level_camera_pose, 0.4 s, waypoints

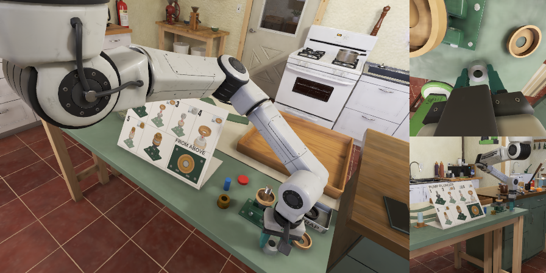R 255 582 321, 0 100 0, 98 0 -19, 43. Base. Camera 609, 6 58 81, 99 -11 0
R564646330500600500598500481043 B500500500

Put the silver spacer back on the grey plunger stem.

R564641330500600500598500481033
